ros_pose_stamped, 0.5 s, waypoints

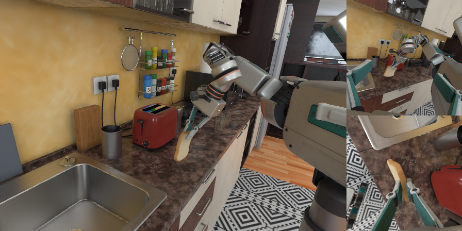R 442 -306 191, 32 -26 -91, 51 -76 40, 12. L 322 125 434, 16 -98 -7, -99 -16 5, 144. Camera 711 387 518, -27 -91 -33, -96 26 7
right_pose: {position: {x: 0.4421, y: -0.3061, z: 0.1914}, orientation: {x: 0.932, y: 0.294, z: 0.118, w: 0.176}}
right_gripper: {position: 0.0119}
left_pose: {position: {x: 0.3220, y: 0.1248, z: 0.4343}, orientation: {x: 0.568, y: -0.460, z: 0.509, w: 0.455}}
left_gripper: {position: 0.1440}

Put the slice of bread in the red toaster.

right_pose: {position: {x: 0.4333, y: -0.4857, z: 0.2933}, orientation: {x: 0.929, y: 0.342, z: 0.061, w: 0.129}}
right_gripper: {position: 0.0118}
left_pose: {position: {x: 0.3221, y: 0.1248, z: 0.4342}, orientation: {x: 0.568, y: -0.460, z: 0.509, w: 0.454}}
